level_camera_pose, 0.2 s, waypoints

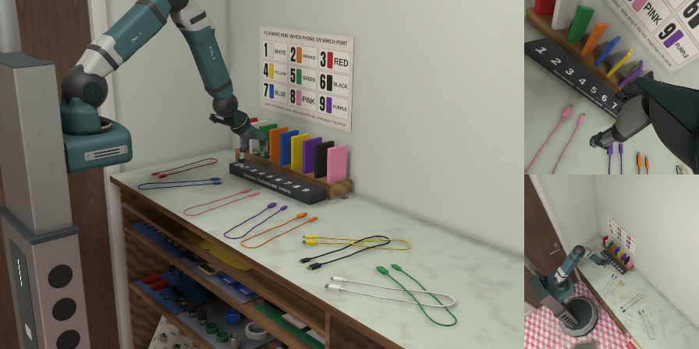R -30 614 1957, -1 100 2, 82 0 58, 55, tips 16 0 125, 15 95 125, 6 43 74. Base. Camera 732, 0 32 95, 100 1 0
R493653739499600502582500558055t500500500i500500500m500500500 B500500500

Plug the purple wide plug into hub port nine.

R496656750499600502580500560056t499500500i500499500
